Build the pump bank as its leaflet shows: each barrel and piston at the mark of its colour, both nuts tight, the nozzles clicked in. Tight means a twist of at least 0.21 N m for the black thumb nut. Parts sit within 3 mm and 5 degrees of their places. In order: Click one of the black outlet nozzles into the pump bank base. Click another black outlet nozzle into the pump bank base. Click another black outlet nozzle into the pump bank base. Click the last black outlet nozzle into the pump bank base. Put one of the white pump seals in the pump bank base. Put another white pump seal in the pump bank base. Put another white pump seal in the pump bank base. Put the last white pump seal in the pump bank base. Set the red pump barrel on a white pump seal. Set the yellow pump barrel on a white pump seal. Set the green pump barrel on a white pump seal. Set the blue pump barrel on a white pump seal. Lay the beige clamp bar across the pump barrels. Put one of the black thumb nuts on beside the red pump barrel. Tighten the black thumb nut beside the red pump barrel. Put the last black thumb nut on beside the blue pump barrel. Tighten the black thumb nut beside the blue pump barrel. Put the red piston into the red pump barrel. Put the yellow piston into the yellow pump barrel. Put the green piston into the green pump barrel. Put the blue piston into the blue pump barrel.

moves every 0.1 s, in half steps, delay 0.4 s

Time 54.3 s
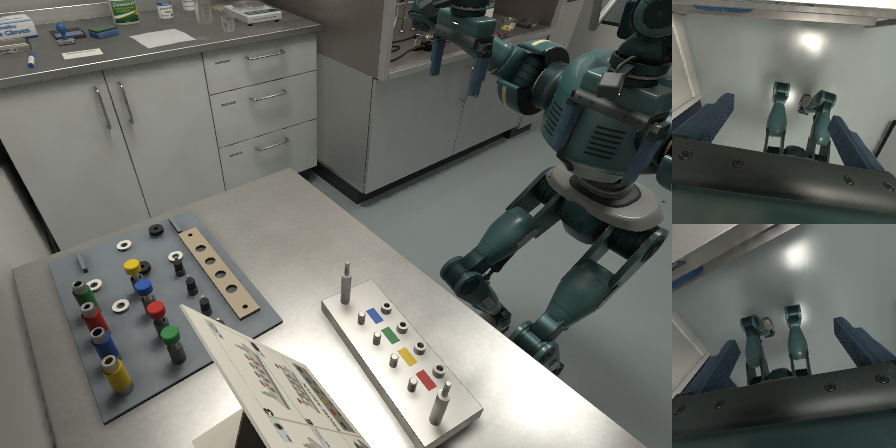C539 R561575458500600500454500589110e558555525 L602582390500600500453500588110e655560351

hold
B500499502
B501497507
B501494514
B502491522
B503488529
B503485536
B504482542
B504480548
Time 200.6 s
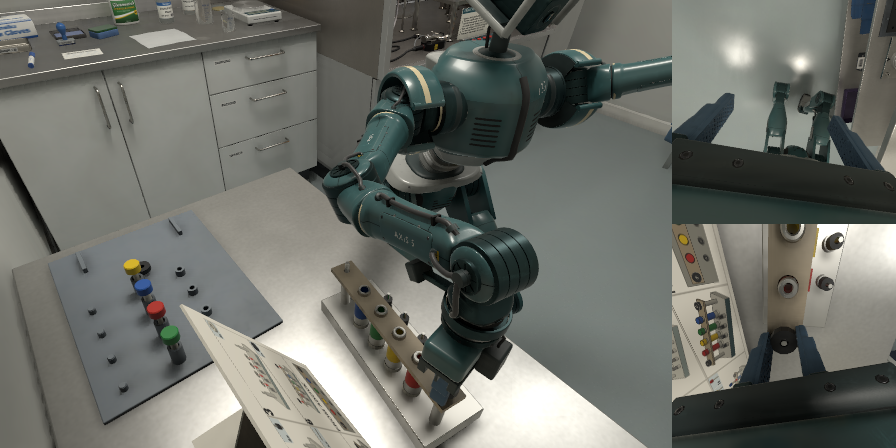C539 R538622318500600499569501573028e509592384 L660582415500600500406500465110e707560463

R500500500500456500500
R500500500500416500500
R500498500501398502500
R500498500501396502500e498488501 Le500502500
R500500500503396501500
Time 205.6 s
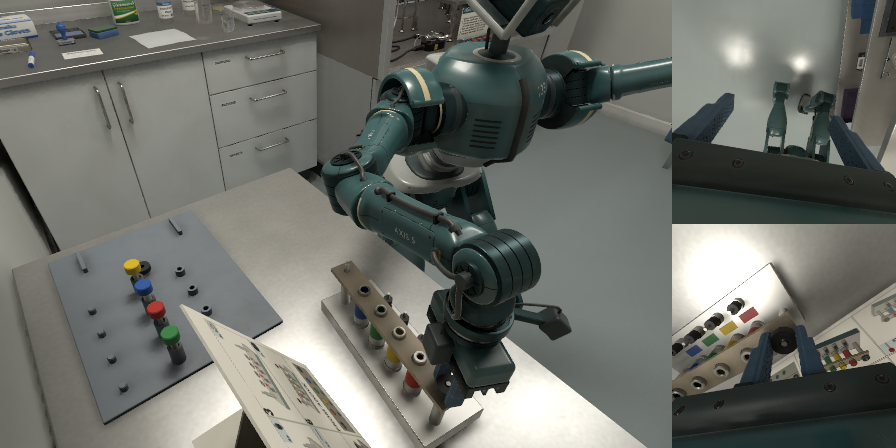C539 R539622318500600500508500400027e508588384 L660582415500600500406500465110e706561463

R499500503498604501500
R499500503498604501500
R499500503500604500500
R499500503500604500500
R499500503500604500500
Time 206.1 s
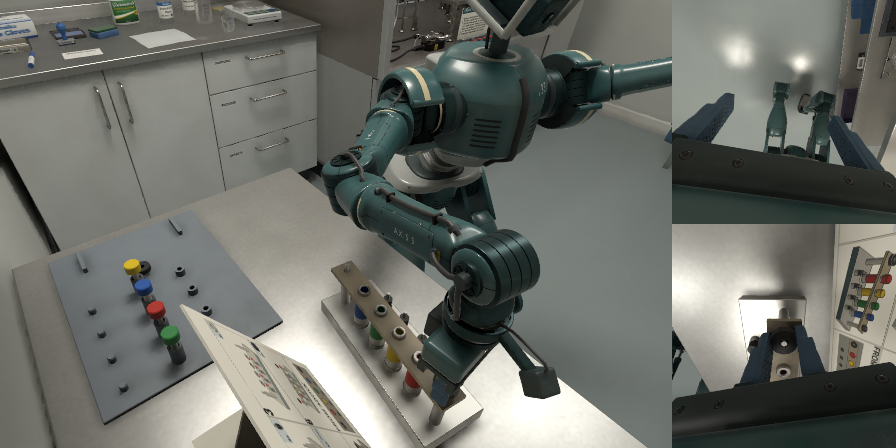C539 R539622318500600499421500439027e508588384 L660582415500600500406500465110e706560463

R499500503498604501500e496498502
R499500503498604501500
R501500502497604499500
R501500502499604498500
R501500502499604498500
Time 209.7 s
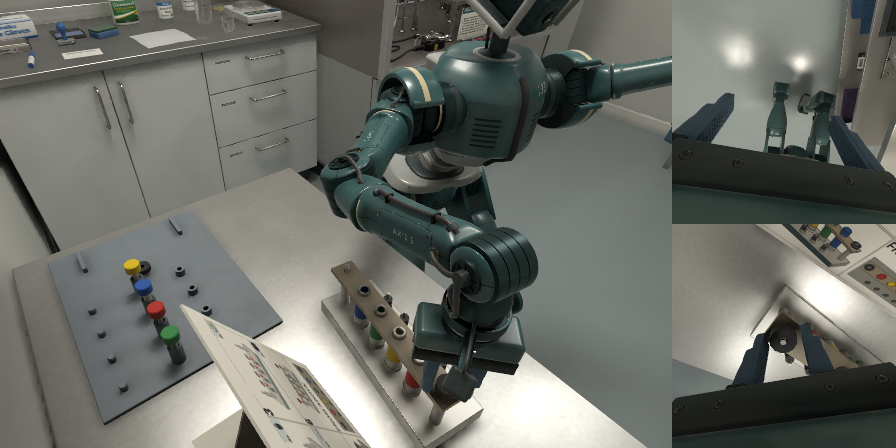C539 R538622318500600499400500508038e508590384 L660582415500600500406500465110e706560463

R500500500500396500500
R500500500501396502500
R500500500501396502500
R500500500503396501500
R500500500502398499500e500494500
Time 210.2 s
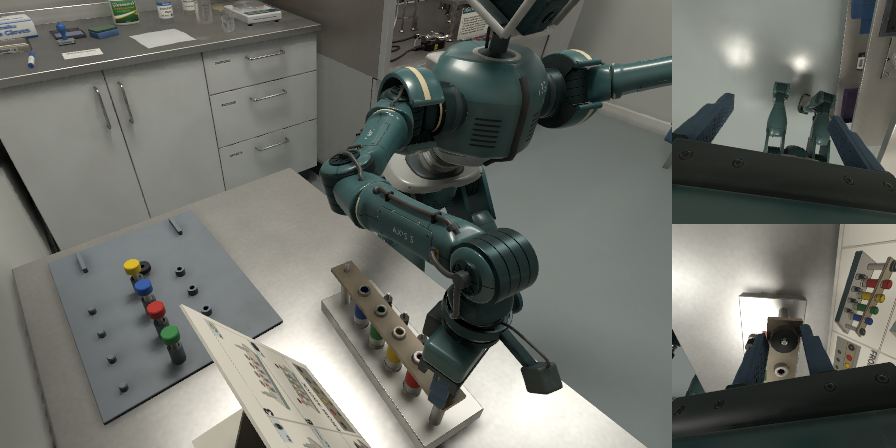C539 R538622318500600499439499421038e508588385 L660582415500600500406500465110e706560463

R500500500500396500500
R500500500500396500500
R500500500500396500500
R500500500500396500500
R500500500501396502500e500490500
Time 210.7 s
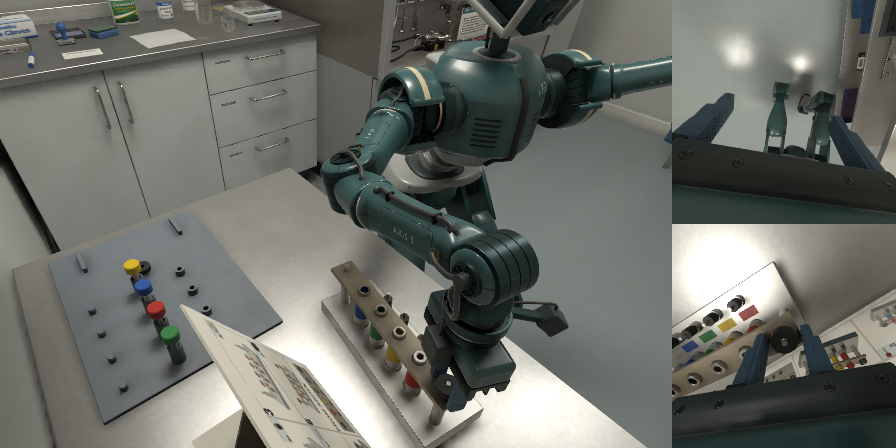C539 R538622318500600499533499406038e508588385 L660582415500600500406500465110e706560463

R500502500501396502500
R500500500500404500500
R498500501500442500500
R498500501500480500500
R500500500
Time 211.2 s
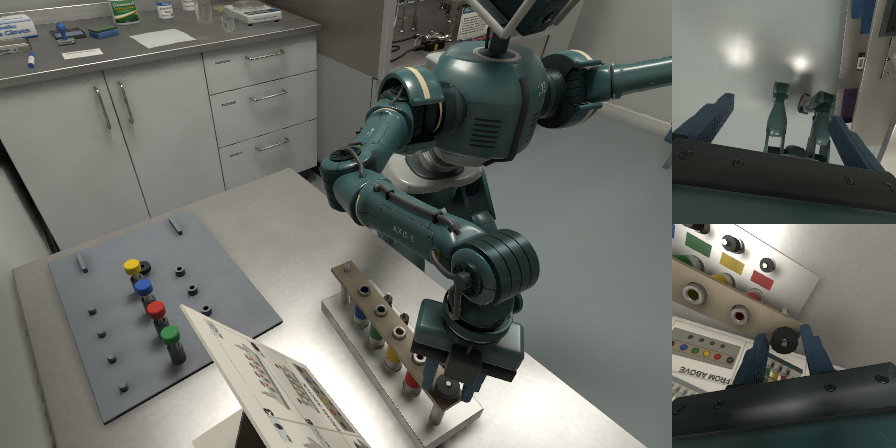C539 R538622318499600499597500477038e507587385 L660582415500600500406500465110e706560463

hold
R500500500500500500462
R500500500
hold
hold
R500500500500508500500
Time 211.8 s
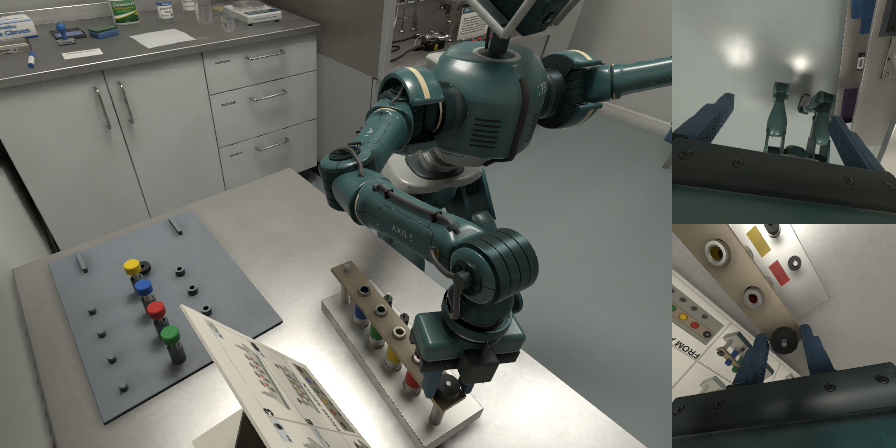C539 R538622318500600499599500513038e507587385 L660582415500600500406500465110e706560463

R500500500500546500500
R500500500500584500500
R500500500500600500500
R500500500500604500500e499496503
R500500500497604499500
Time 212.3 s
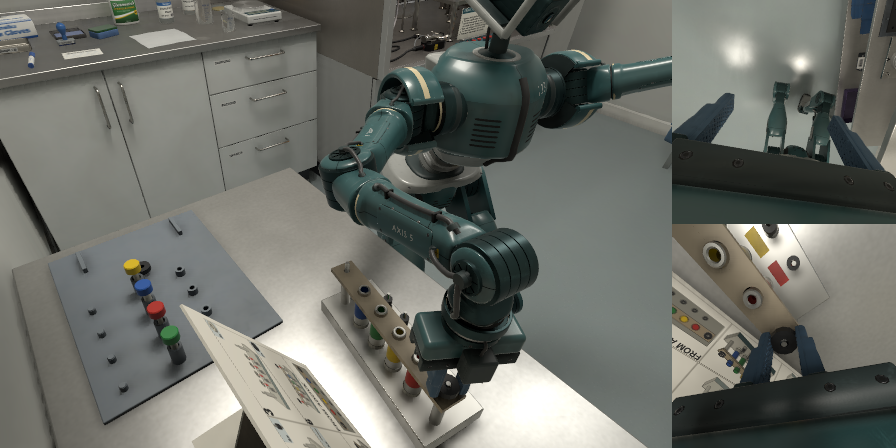C539 R538622318500600499600500506027e507587385 L660582415500600500406500465110e706560463

R498500501497604499500
R498500501499604498500
R498500501499604498500
R498500501498604501500
R498500501498604501500e498498501
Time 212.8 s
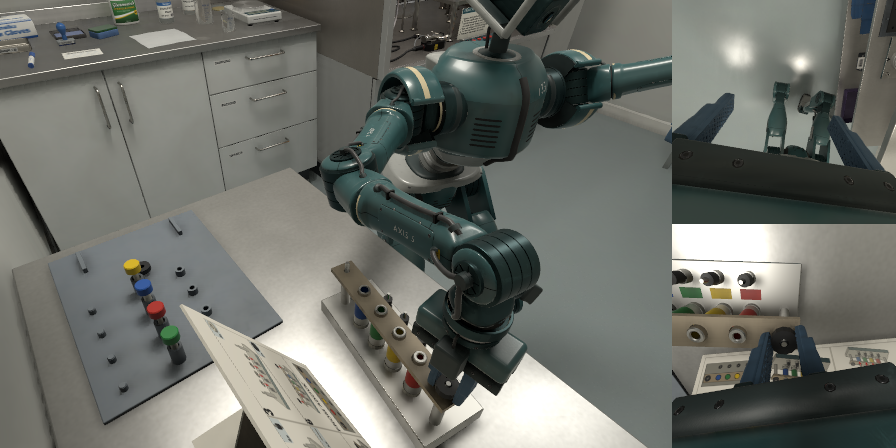C539 R539622318500600499563500422027e507587385 L660582415500600500406500465110e706560463

R498500501497604499500
R498500501497604499500
R498500501498604501500
R499500503500604500500
R499500503498604501500
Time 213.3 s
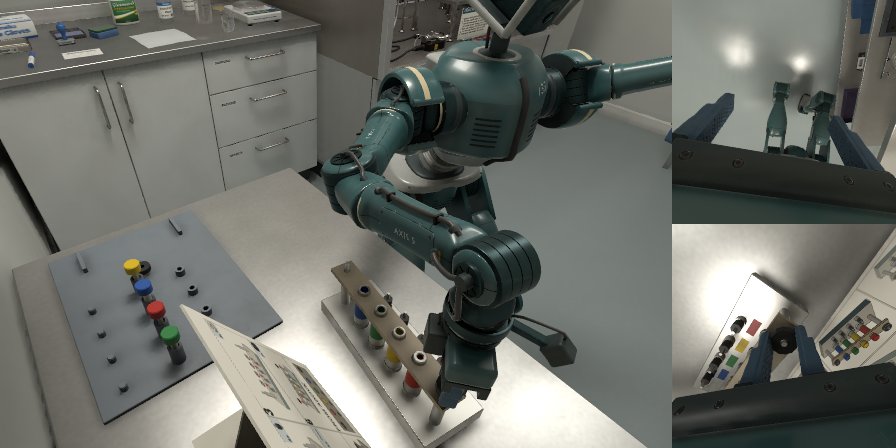C539 R539622318500600500469499405027e508588384 L660582415500600500406500465110e706560463

R499500503498604501500e496498502
R499500503500604500500
R499500503500604500500
R499500503498604501500
R499500503498604501500
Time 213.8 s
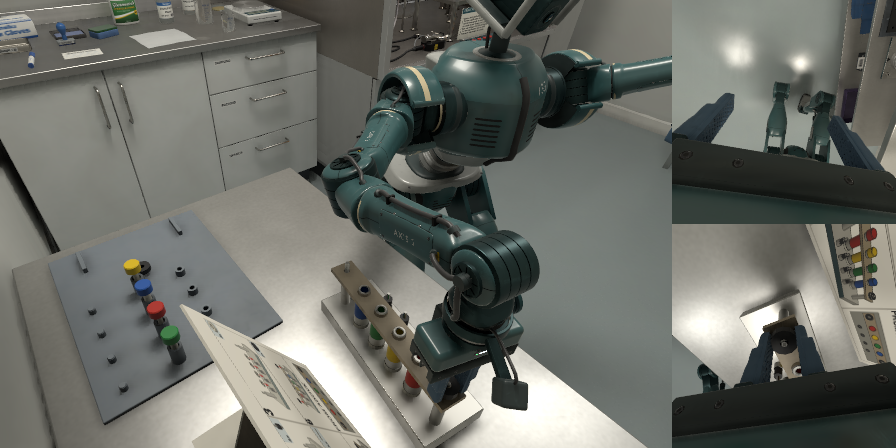C539 R538622318500600499403500474027e508589384 L660582415500600500406500465110e707560463

R501500502499604498500
R501500502499604498500e498500501
R501500502497604499500
R501500502497604499500
R501500502497604499500
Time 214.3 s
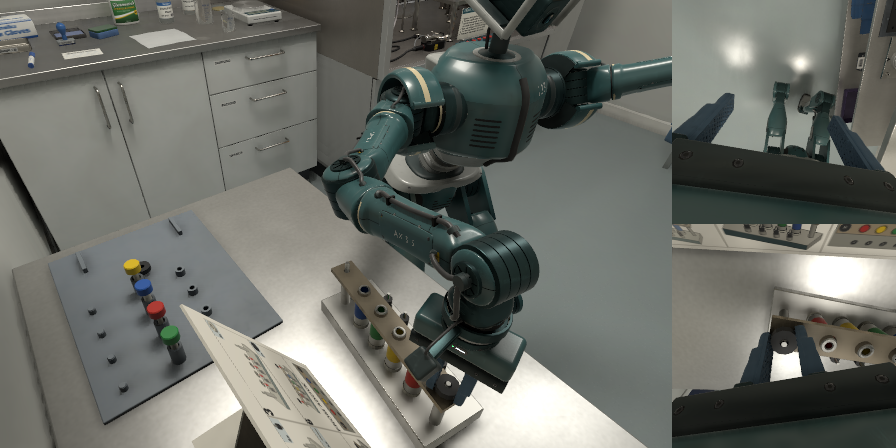C539 R538622318500600499426500567027e508590384 L660582415500600500406500465110e706560463

R501500502497602499500
R501500502497602499500e497504499
R502500499497596499500
R502500499498560501500
R500500500498522501500
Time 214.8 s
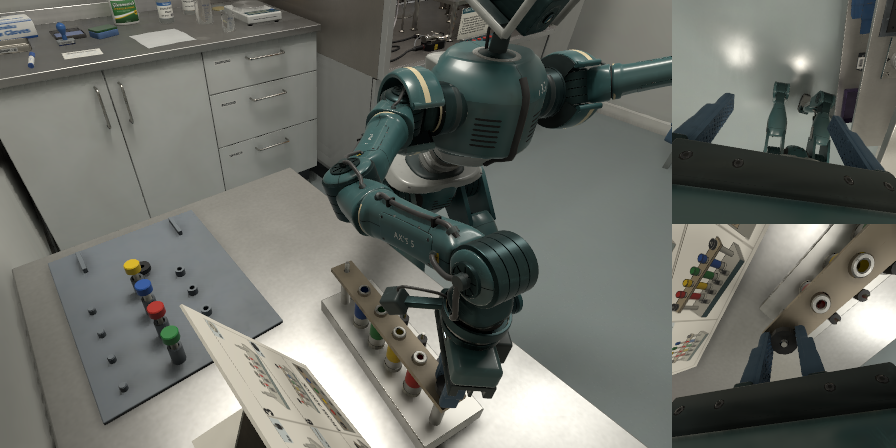C539 R538622318500600500516500599027e509591384 L660582415500600500406500465110e706560463

hold
hold
R500498500498498501514
R502498499498498501511
R500500500
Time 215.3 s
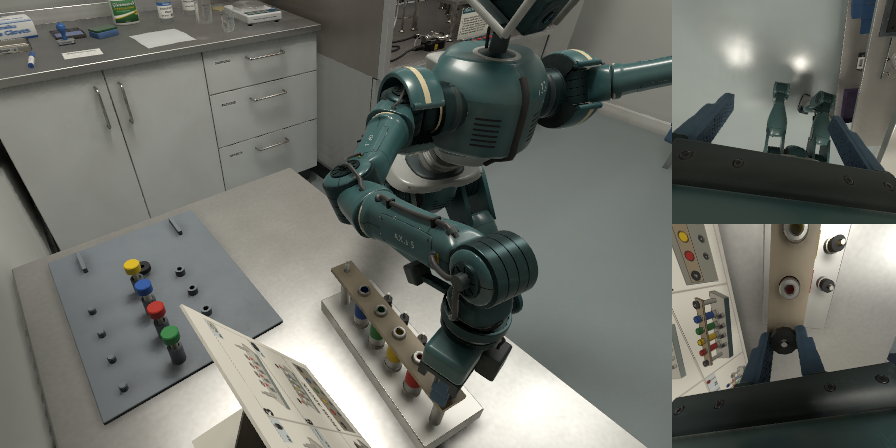C539 R538622318500600500567500574027e509592384 L660582415500600500406500465110e706560463

hold
R500500500500494500500
R500500500500456500500
R500500500500416500500
R500500500500400500500e496490502 Le500502500
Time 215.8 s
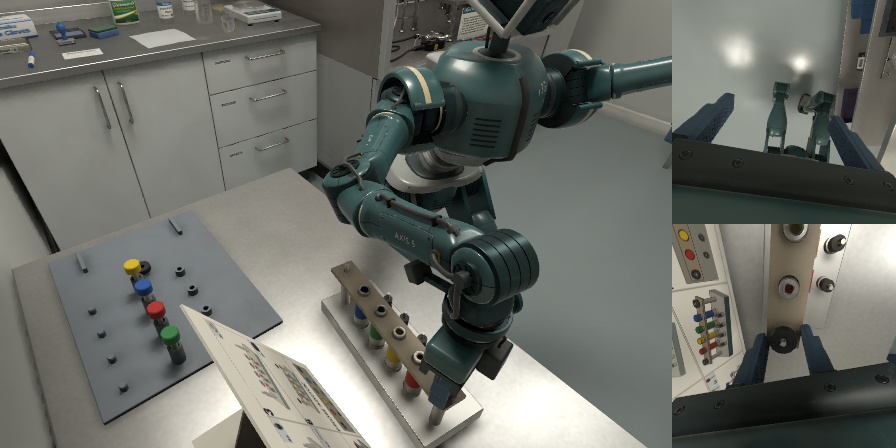C539 R538622318500600499566501575038e509592384 L660582415500600500406500465110e706560463

R500500500503398501500
R500500500503396501500
R500500500500394500500
R500500500500396500500
R500500500501396502500
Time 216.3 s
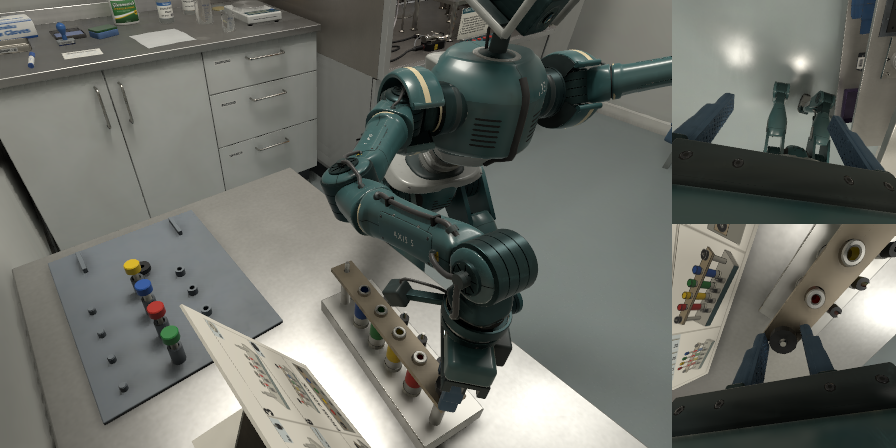C539 R538622318500600499510501599038e508591384 L660582415500600500406500465110e706560463

R502500499501396502500e500490500
R500500500502396499500
R498500501502396499500
R500500500501396502500
R500500500501396502500
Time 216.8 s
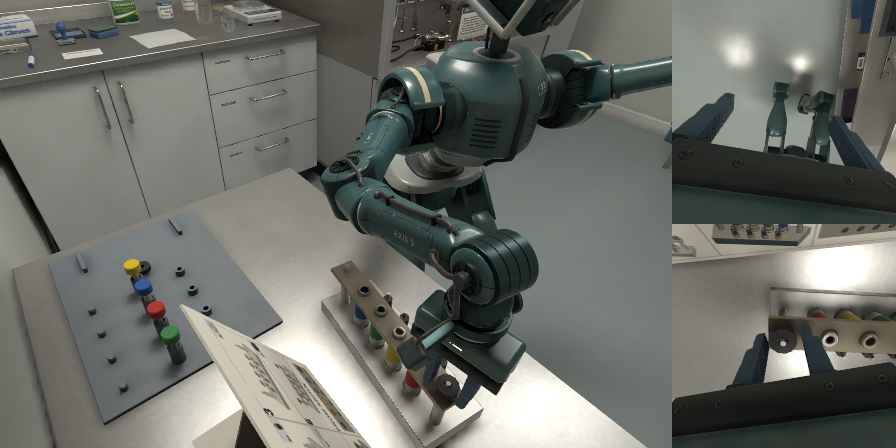C539 R538622318499600499422500562038e508591384 L660582415500600500406500465110e706560463

R500500500500396500500
R500500500502396499500e497494503
R500500500503396501500
R500500500501396502500
R500500500500396500500
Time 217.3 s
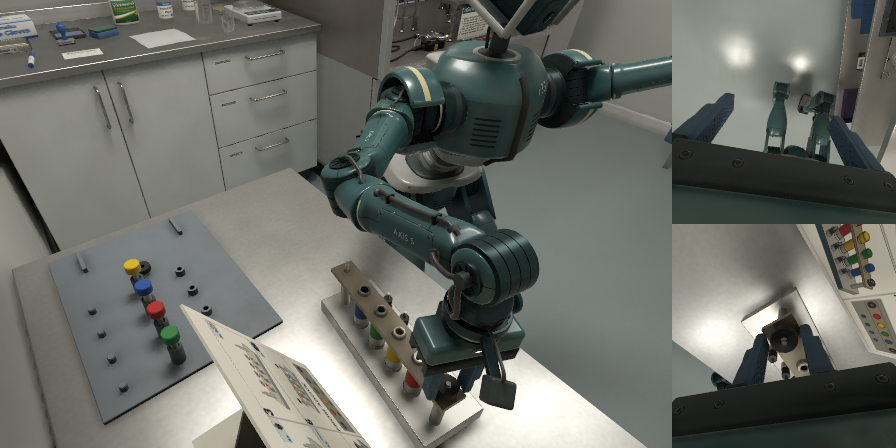C539 R538622318500600499405499468038e508590384 L660582415500600500406500465110e706560463

R500500500500396500500
R500500500500396500500e496494502
R500500500501396502500
R500500500500396500500
R500500500502396499500
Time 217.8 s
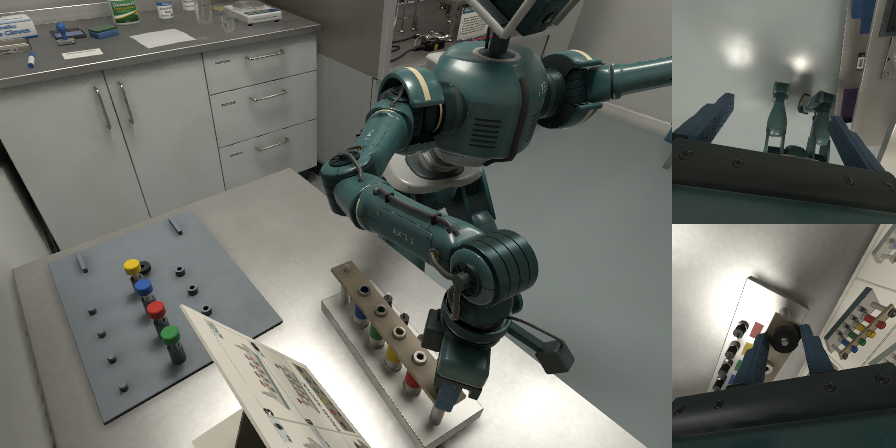C539 R538622318500600499475499403038e508589385 L660582415500600500406500465110e706560463

R500500500501398502500
R500500500501396502500e500492500
R500500500500396500500
R500498500500396500500
R500500500502404499500
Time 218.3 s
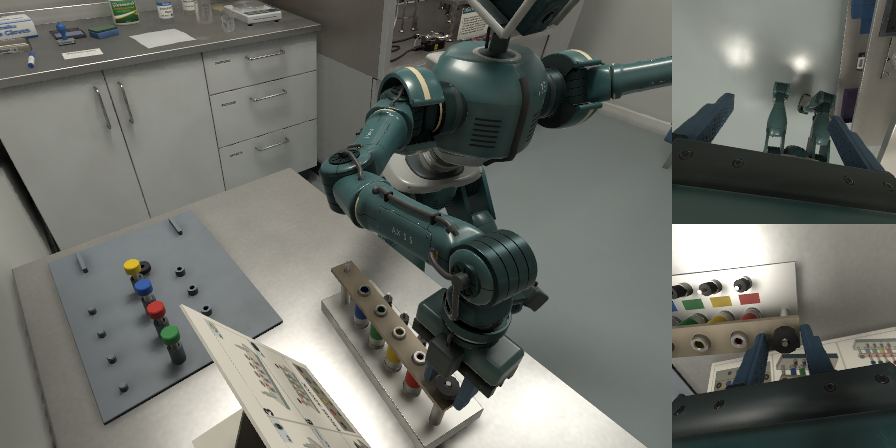C539 R538622318500600499568500427038e507588385 L660582415500600500406500465110e706560463

R500500500502440499500
R500500500500480500500
hold
hold
R500500500500500500462
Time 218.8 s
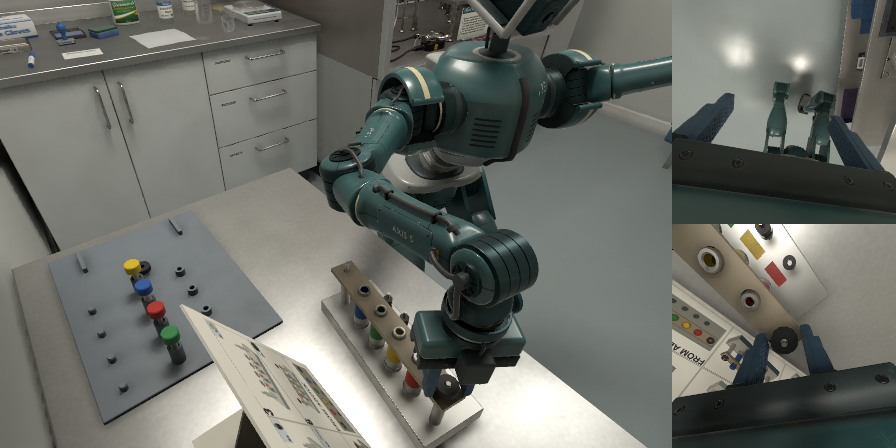C539 R538622318500600499599500510038e507587385 L660582415500600500406500465110e706560463

hold
hold
R500500500
R500500500500524500500
R500500500500566500500
R500500500500594500500e499498503
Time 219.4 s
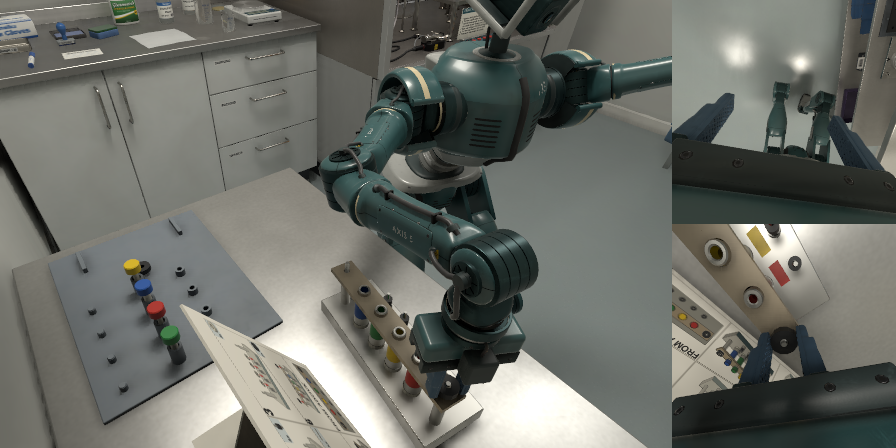C539 R538622318500600499599500514029e507587385 L660582415500600500406500465110e706560463

R500500500498604501500
R500500500498604501500
R500500500497604499500
R498500501497604499500
R498500501497604499500e496498500
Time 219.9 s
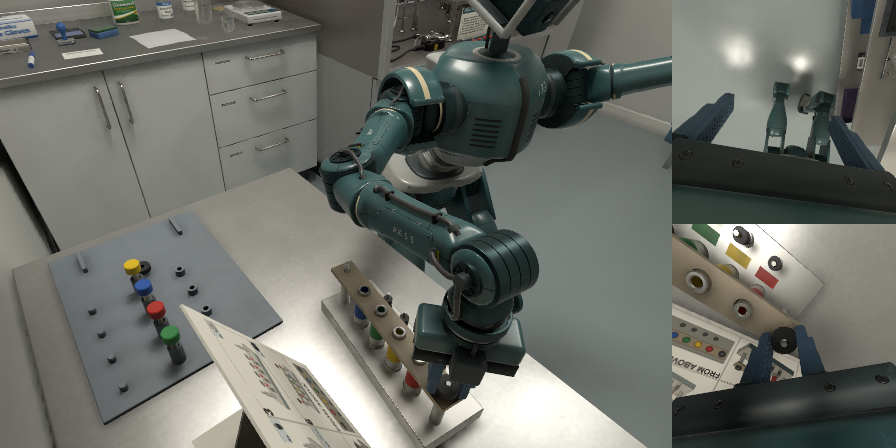C539 R538622318500600499596500472027e507587385 L660582415500600500406500465110e706560463

R498500501498604501500
R498500501498604501500
R498500501497606499500
R498500501497606499500
R498500501498604501500e497502503
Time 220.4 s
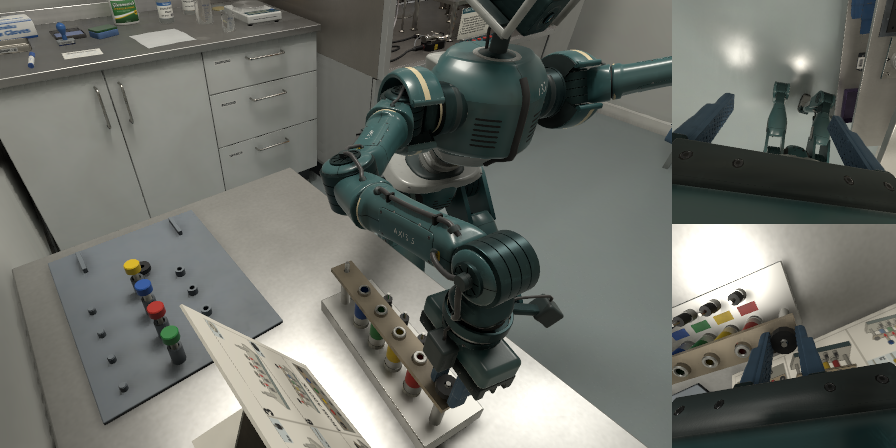C539 R539622318500600499528499404027e508588385 L660582415500600500406500465110e706560463

R499500503500604500500
R499500503498604501500
R499500503498604501500
R499500503500604500500e497502503
R499500503500604500500
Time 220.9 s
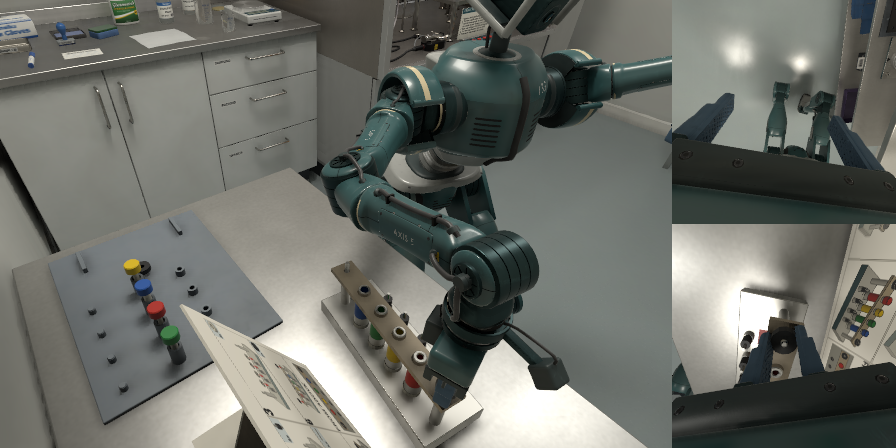C539 R539622318500600499435500424027e508589384 L660582415500600500406500465110e706560463

R499500503500604500500
R499500503500604500500
R499500503497604499500e496500500
R501500502497604499500
R501500502497604499500
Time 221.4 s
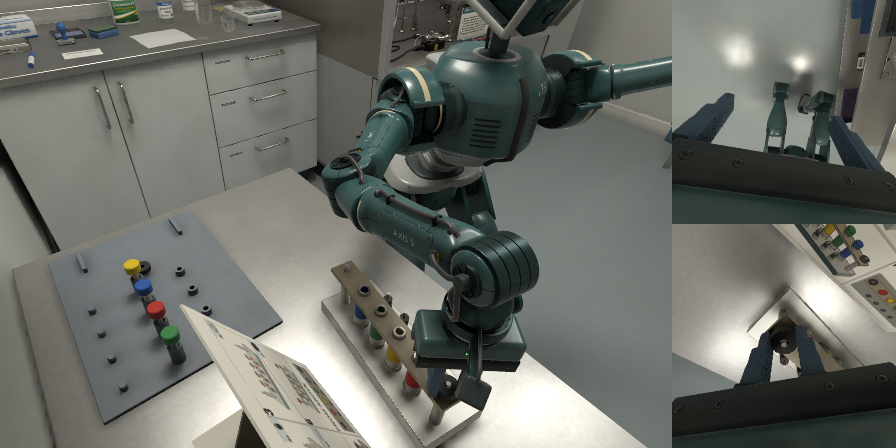C539 R538622318500600499401500514027e508590384 L660582415500600500406500465110e706560463

R501500502497604499500
R501500502497604499500
R501500502497604499500e497504499
R501500502497604499500
R501500502497604499500
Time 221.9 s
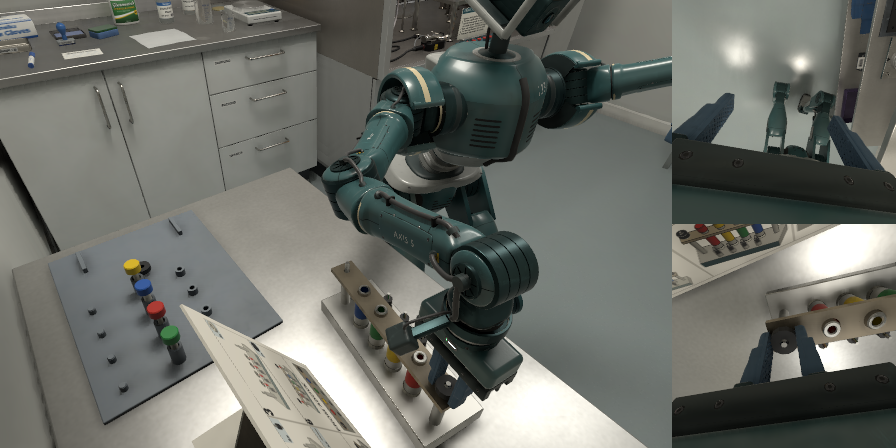C539 R538622318500600499458500591027e509591384 L660582415500600500406500465110e706560463

R500500500498580501500
R500500500498538501500
hold
hold
R500500500498500501515
